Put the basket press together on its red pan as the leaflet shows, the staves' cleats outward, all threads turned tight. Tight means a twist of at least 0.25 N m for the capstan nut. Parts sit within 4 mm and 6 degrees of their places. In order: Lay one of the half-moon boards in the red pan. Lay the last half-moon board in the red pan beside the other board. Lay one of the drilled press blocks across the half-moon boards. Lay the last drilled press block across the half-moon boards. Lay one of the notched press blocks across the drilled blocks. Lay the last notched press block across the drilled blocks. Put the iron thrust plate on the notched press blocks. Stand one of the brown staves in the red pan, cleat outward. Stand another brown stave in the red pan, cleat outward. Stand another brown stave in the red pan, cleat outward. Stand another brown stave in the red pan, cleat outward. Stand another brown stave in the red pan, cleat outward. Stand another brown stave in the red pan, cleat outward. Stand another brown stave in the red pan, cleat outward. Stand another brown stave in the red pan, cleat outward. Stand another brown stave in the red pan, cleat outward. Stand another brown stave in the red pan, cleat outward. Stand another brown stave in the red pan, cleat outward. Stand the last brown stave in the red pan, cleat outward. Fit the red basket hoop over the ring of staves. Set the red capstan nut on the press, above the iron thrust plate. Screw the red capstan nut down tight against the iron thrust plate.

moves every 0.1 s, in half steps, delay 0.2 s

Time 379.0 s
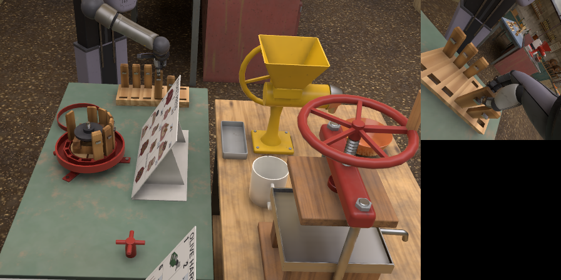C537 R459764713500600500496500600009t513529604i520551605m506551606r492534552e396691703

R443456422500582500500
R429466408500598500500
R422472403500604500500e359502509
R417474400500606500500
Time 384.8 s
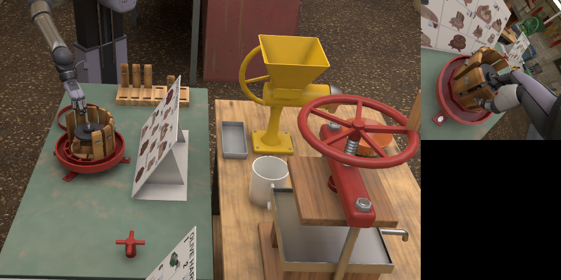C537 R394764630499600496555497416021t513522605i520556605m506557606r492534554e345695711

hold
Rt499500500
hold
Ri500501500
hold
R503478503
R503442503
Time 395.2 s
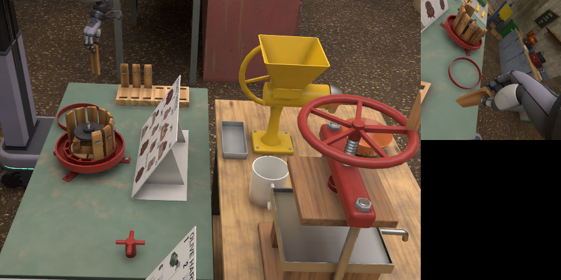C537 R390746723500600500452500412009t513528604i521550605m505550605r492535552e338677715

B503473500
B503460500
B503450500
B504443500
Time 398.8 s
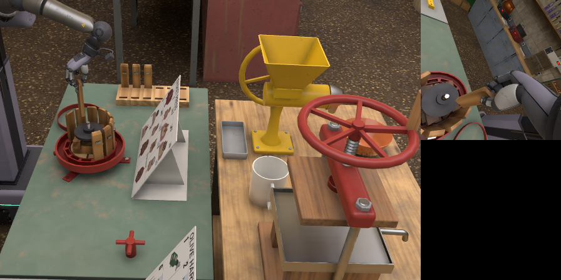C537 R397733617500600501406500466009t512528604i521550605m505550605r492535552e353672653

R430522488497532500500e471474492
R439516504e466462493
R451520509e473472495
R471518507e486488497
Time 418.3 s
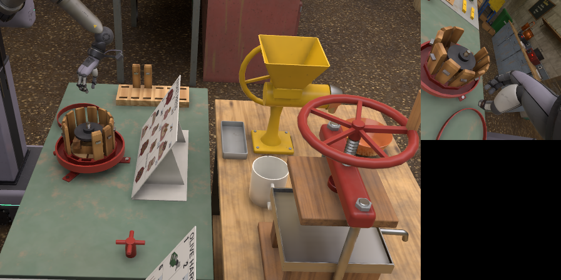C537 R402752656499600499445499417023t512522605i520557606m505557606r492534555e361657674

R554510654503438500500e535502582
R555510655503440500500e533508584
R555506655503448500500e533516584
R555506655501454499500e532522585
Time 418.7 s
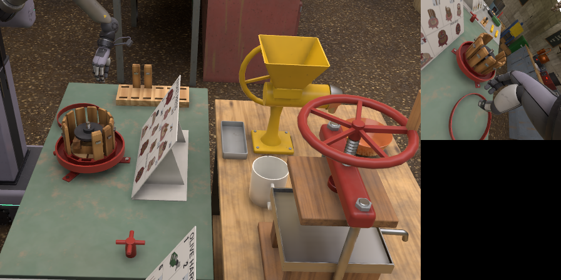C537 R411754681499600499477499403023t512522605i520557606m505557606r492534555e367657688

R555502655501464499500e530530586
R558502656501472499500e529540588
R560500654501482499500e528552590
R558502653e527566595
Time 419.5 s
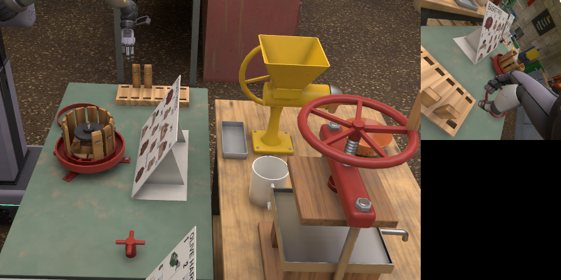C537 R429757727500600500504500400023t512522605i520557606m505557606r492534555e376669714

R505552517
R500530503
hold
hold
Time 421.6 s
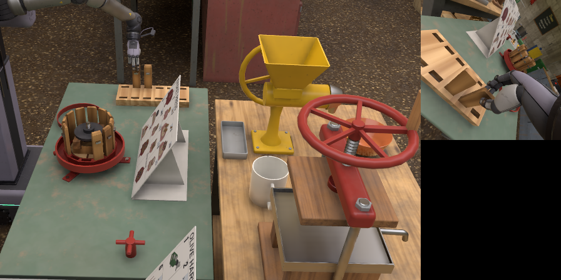C537 R433774735500600500504500400015t513526604i520553605m505554605r492534554e379688723

Rt500505500i500493500m500494500
Ri500493500m500494500
Rt500502499i500497499m500499499
Rt501505498i499497498m500499498r500500499
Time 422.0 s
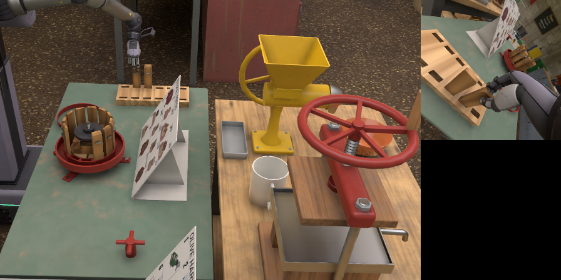C537 R433774735500600500504500400009t512527605i520548607m506549606r492534555e379688723

Rt501506498r500500498
Ri499498499r500500497
hold
hold
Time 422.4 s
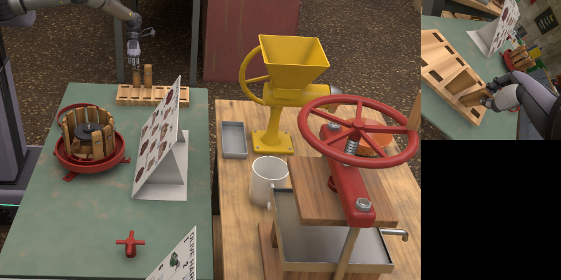C537 R433774735500600500504500400009t512527605i520548606m506549605r492534554e379689723

R497490500
R499482501
R499472501
R499464501
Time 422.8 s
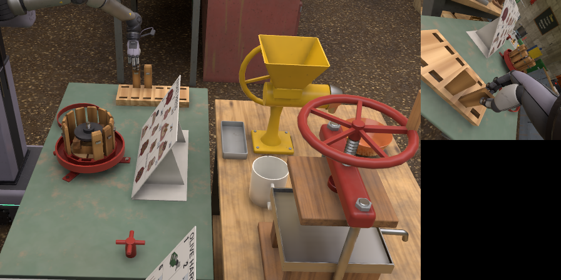C537 R432773735500600500504500400009t512527605i520548606m506549605r492534552e379688723

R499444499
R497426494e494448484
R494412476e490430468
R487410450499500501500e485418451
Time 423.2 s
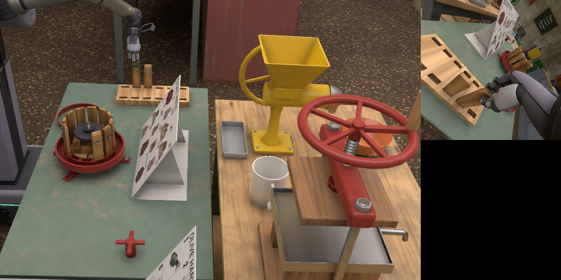C537 R433765735500600500504500400009t512527605i520548606m506549605r492534552e378682722

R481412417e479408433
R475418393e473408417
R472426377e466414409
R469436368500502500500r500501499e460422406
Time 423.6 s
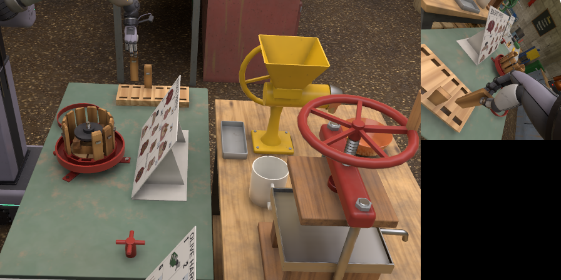C537 R430751724500600500504500400004t513530604i520546605m506548604r492534552e375668713

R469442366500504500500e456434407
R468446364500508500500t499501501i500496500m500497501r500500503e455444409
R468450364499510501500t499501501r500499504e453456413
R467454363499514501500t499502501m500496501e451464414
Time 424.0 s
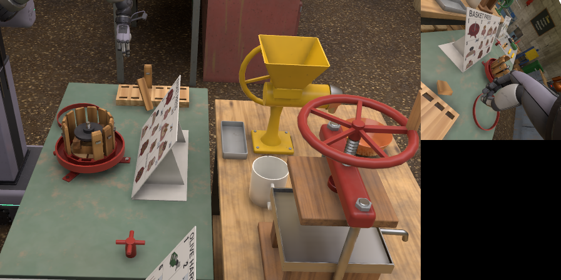C537 R426741702500600500503500400001t513532604i520545605m506547604r492535552e368656697

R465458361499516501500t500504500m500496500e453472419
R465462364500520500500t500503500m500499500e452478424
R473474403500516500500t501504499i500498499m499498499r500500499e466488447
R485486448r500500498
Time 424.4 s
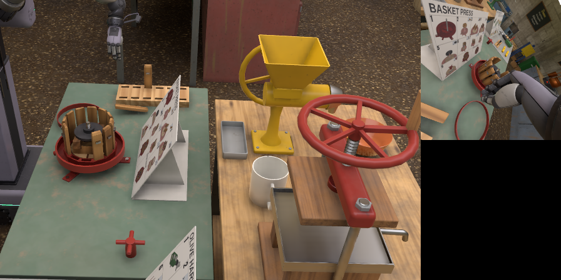C537 R420734679500600500494500400000t512534605i520542605m506543605r492534555e360650683

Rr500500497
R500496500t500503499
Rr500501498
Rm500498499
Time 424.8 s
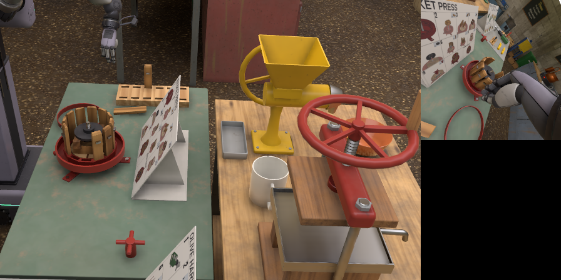C537 R419733672500600500490500401000t513535604i520542605m505543605r492534553e357650680

Rt500501500i500502501
Rt500489502i502514503m499492491
Rt500473503i498532503m499489475r500499501
Rt498465501i495538500m501493464r500499503
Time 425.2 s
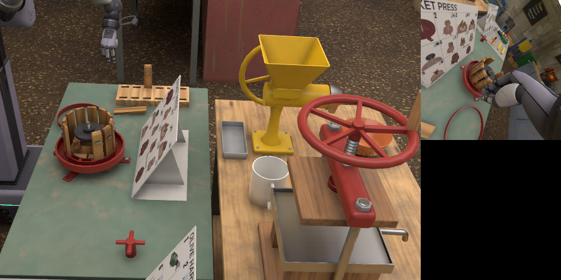C537 R418733672500600500490500401000t512533605i521545606m504541603r492535552e357650680

Rt501471499i493532497m501500470r500499503
Rt501477496i495519496r500500503
Ri496509497
Rm500502497
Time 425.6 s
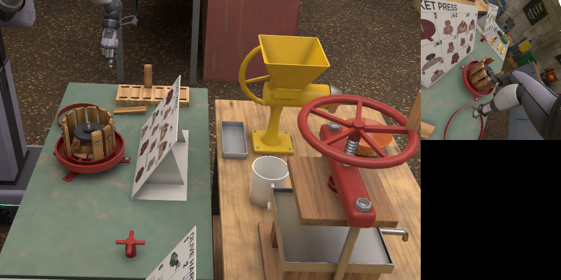C537 R419733672500600500490500401049t512498606i515585605m505534566r492534555e357650680

Rt500501500i498499500
R500490506
R501482507500498497500t500506501i500496501m500500498r500500498
R512498516500496494500t500506500i500493501m500501500r500500499
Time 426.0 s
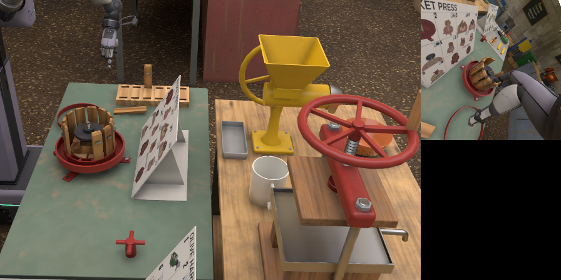C537 R419732672500600500490500401056t513493604i513587605m505536563r492534556e357650680

R523534528499492490500t500507500i500492501r500500501
R538576541499488487500t500502500i500496500r500500501
R547608552498486483500t500503500i500496500m500500498r500500499e562552538
R551626556499484482500t500505500i500497500m500499500r500500499e569566543
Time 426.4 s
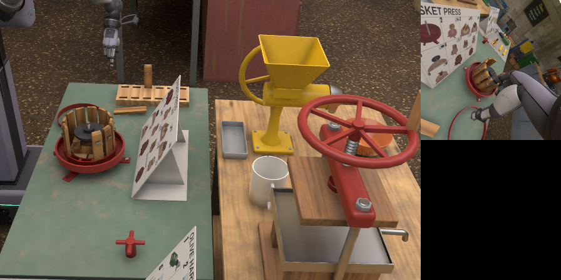C537 R421734674504600500492500400046t513500605i513579606m505537563r492534555e358650681

R553634558500484479500t500505500i500495500r500500501e570578547
R553636558500482479500t500505500i500496500m500500501r500500501e566586554
R555634558502482479500t500504500i500496500
R557634559501484480500t499500500i499500500
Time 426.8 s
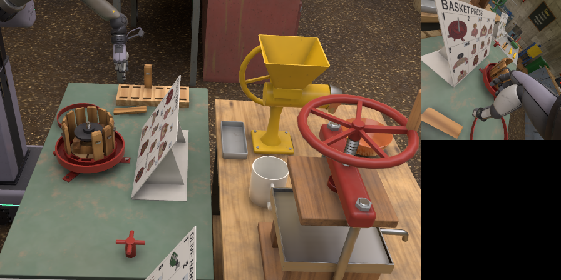C537 R431757684515599500502500400038t513504605i513574605m505536563r492534556e372663690

R558634558502486482500t500503500i500497500m500500499r500500499
R546630547t500502500m500500499r500500499
R530622532500494492500t500503500e525616534
R513592518500496494500t500499500i500500499m500500501r500500501
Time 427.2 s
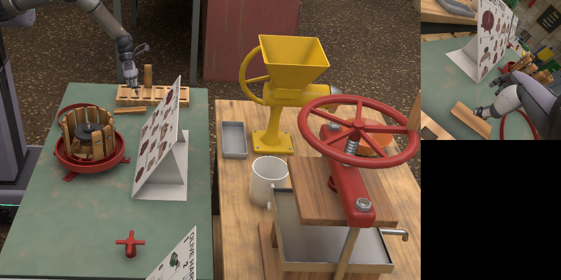C537 R441780693524597502510500400034t513507605i513571606m505537562r492534555e380681700

Rt500500499i499500500m500500501r500500501
Rt500500499i499500500
Rt500501500i500500501
Ri501500500
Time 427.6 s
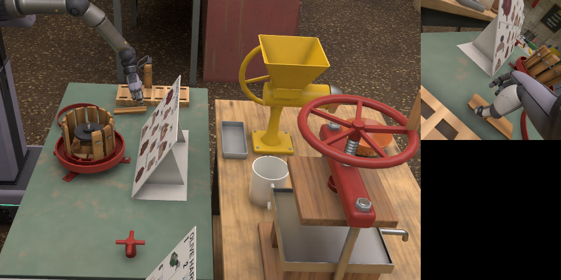C537 R443791695526597503511500401033t513508604i512571605m505537563r492534556e382692702

hold
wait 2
R499512501
R498526504500502497500t500501500i500499500
R498538504
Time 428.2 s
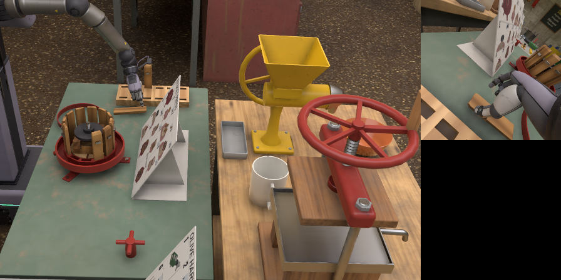C537 R443792695526597503512500401032t513508604i513571605m505537563r492534556e382693703

R497538506
R497534503500500497500t500505500i500495500m500500499r500500499
R497530503t500502500i500498500m500500499r500500499
R499528501t500504500i500496500
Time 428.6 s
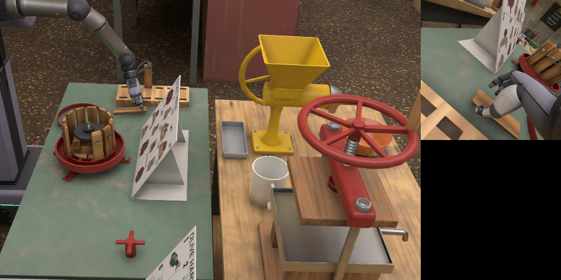C537 R443798695527596503511500401030t513510604i513569605m505537563r492534556e382698704

R499524501t500499500i499500500m500500501r500500501
R499516501t500499500m500500501r500500501
Ri500501500
hold
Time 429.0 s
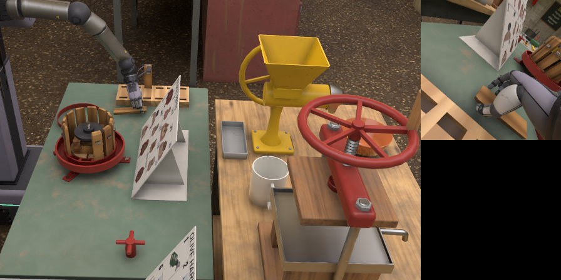C537 R443802695528596503511500401027t513512604i513567605m505537562r492534555e382702705

Rt500504500i500496500
Rt500505500i500495500
Rt500505500i500495500
Rt500505500i500495500
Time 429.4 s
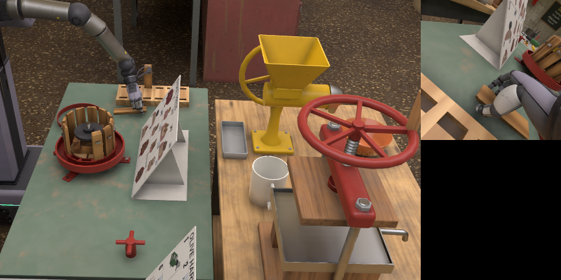C537 R443803695528596503511500401024t513513604i513564605m505537563r492534556e382703705

Rt500504500i500495500
Rt500504500i500495500
Rt500502500i500497500
Rt500504499i500496499m500500498r500500498
Rt500506499i501494499m500500497
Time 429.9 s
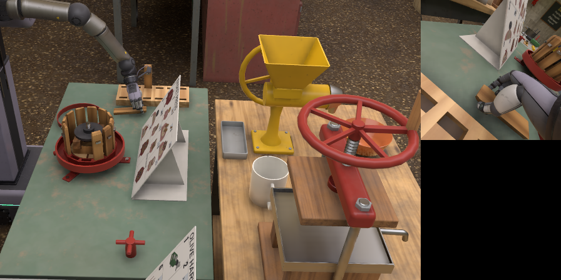C537 R443803695528596503511500401018t513517605i513560606m505537560r492534554e382703705

Rr500500497
Rm500500497
hold
Rm500500498r500501498
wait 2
R494476500500500506500
R489452499500500508500
R483432499499500511500
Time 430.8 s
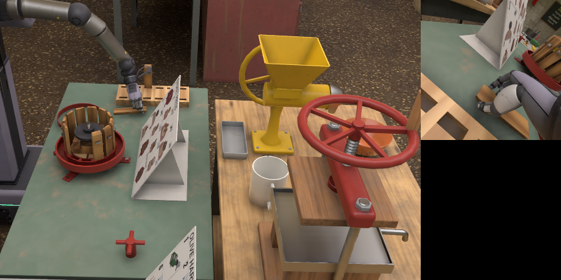C537 R443802695527596503511500401018t513517605i513560606m505537558r492535551e382702705

R477428499498500513500e498430480
R470430497498500513500e495430480
R465432497498500515500e492432480
R458436495499500514500e490432480
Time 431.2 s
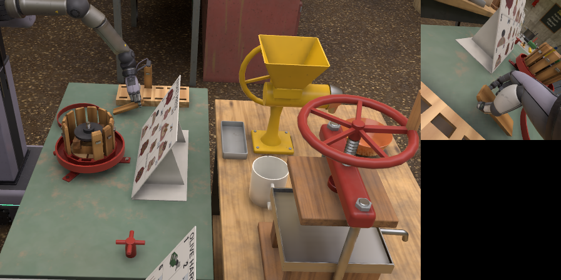C537 R440791695521598502511500401018t512517605i513560606m505537558r492535551e382691702

R452440498499500514500e487436477
R445448496498500513500e485440481
R442452496497500514500
R438460494497500514500
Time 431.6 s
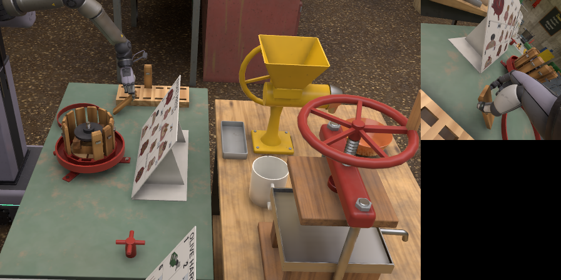C537 R432782694513599502511500401018t512517605i513560606m505537558r492535551e380680699

R435464494498502515500
R431472493499502514500
R431474493499500514500
R444466495499500511500t502505499e480460484
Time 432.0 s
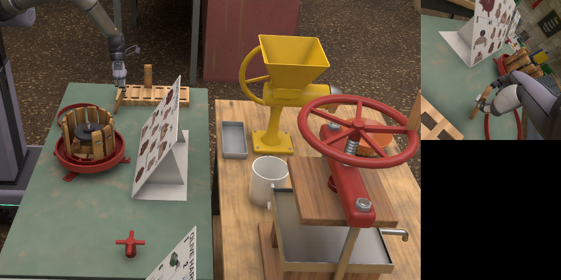C537 R422776693505600501511500401018t512517605i513560606m505537558r492535551e377672697

R462454497e478458482
R480444499e475458482
R490442501e475460485
R496456501499500501500
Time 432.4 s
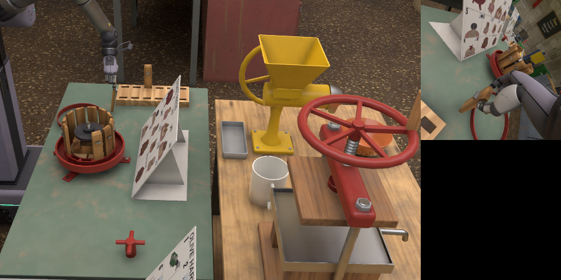C537 R414770692501600501511500401018t514517604i513560606m505537558r492535551e373664694

hold
hold
hold
hold
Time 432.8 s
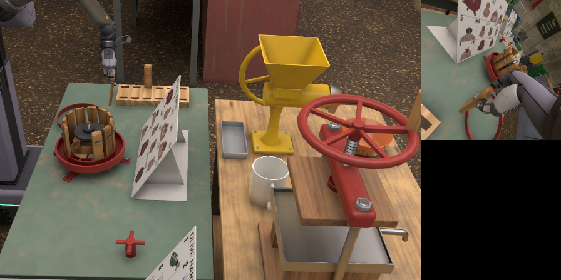C537 R414764692500600500511500401018t514517604i513560606m505537558r492535551e371661693

Rt499505500
hold
R500498503
hold
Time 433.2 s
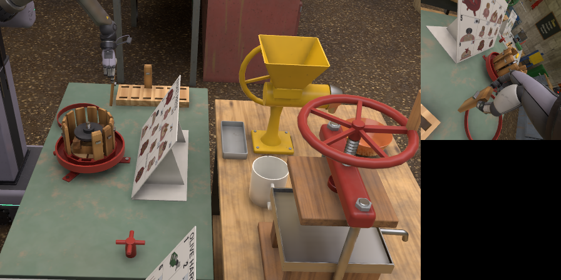C537 R414764692500600500511500401018t513517605i513560606m505537558r492535551e371661693

hold
hold
R498492504500486500500
R498486507501470499500
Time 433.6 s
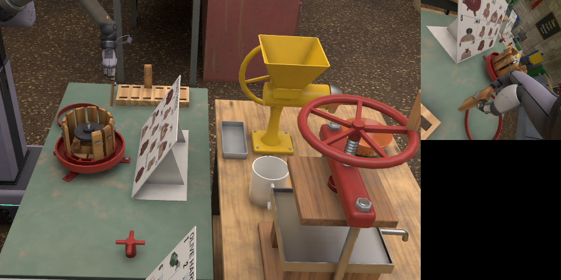C537 R414764692500600500511500401018t513517605i513560606m505537558r492535551e371661693

R502482517500444497500
R507482529500422497500e476466498
R513480553502402496500e476466498
R521478573503390497500e476470495
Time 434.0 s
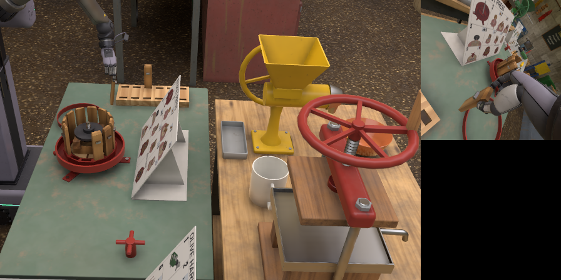C537 R415762694501600500536500407018t513517605i513560606m505537558r492535551e368657694

R526476588503384497500e478474491
R524476589503382497500
R519482572504386499500
R512488551504394499500
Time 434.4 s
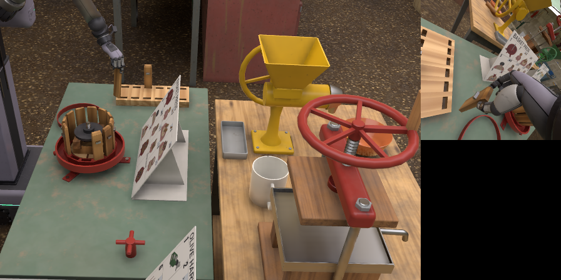C537 R419759707502600503584500446018t513517605i513560606m505537558r492535551e365653692

R507500529504414499500
R504506513503436500500
R501508504501462499500
hold
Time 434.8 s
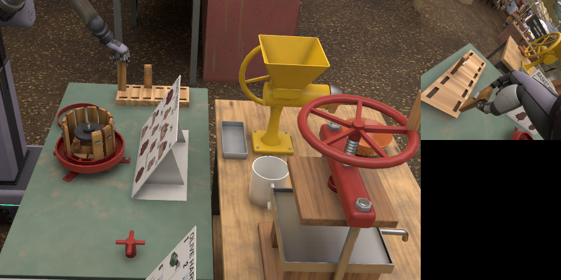C537 R421758713500600505600500496018t513517605i513560606m505537558r492535551e363654683

hold
hold
hold
hold
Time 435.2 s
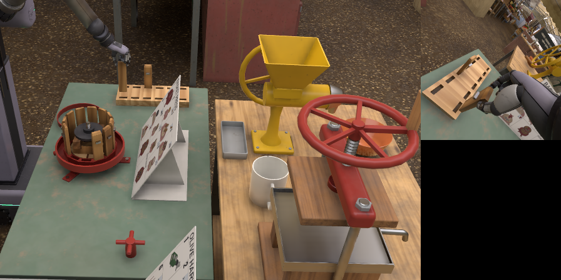C537 R421759713500600505600500504018t513517605i513560606m505537558r492535551e363655680

hold
hold
hold
hold
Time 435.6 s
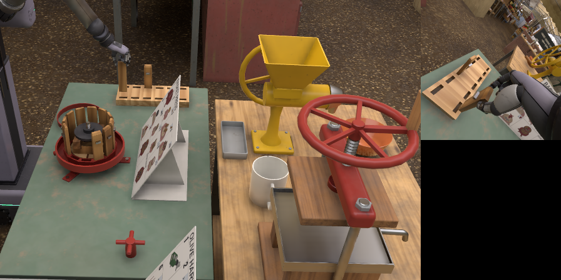C537 R421759713500600505600500504018t513517605i513560606m505537558r492535551e363655680

Rt501506499i500495499
hold
hold
hold
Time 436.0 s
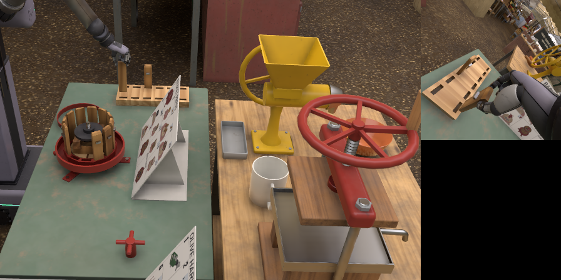C537 R421759713500600505600500504018t513517605i513560606m505537558r492535551e363655680

hold
hold
hold
hold
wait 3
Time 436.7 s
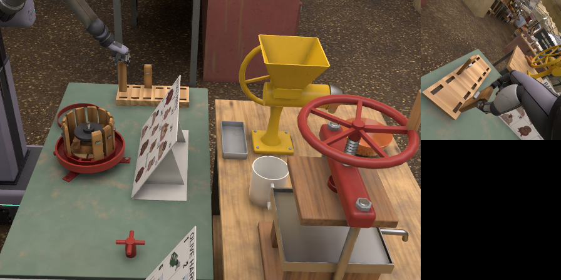C537 R421759713500600505600500504018t513517605i512560606m505537558r492535551e363655680

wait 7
R498514507500496500500
R499528511501494501500
R499540511
R498542507
R498534504500498500500e517528495
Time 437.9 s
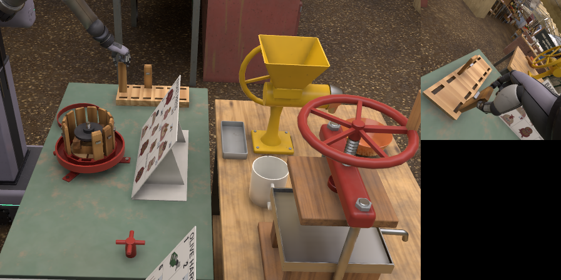C537 R421762714499600506600500506018t513517605i512560606m505537558r492535551e365659679

R499522501t499505499i501494499e511520498
R499510501
R499504501
R499504501
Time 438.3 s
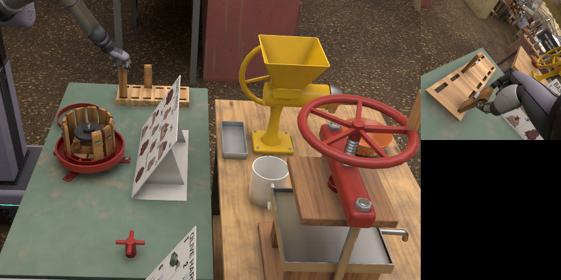C537 R421767714499600506600501507018t513517605i513560606m505537558r492535551e367663678

R499506499503500500500
R499508496506500500500
R499510490508500500500
R499512487511500501500
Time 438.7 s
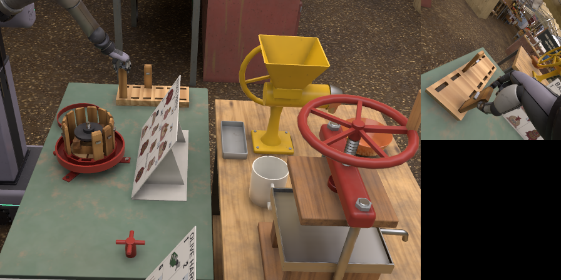C537 R421768714499600506600500507018t512517605i513560606m505537558r492535551e367664677

R499514487511500501500
R499510490511500501500e491530457
R499506493e490524463
hold
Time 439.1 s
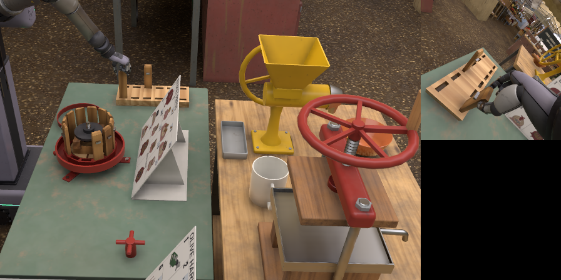C537 R421770712499599512600500507018t512517605i513560606m505537558r492535551e366669670

hold
hold
hold
R499510501t501506499
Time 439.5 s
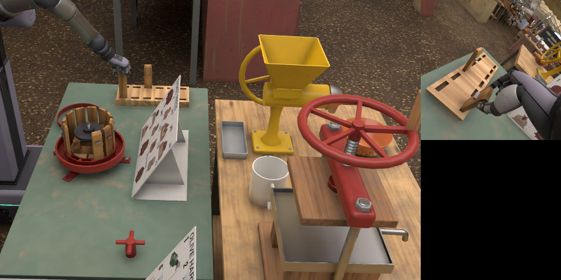C537 R421771711499599515600500507018t512517605i513560606m505537558r492535551e366670667

R497520500
R497520500
Rt501504499i500496499
Rt500501500i500499500
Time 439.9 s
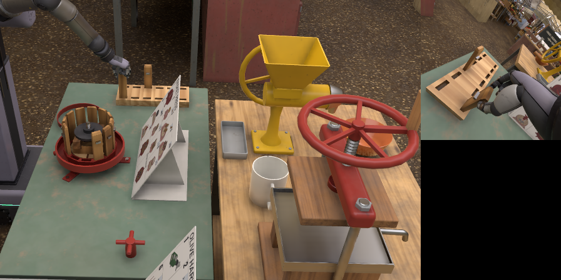C537 R421774711499599515600500507018t513517605i513560606m505537558r492535551e366673667

Rt500499500i500501500
Rt499498500i500502500
R500500503t499497500i500504500
Rt499496500i500505500
Rt500495500i500506500m500500502r500499502
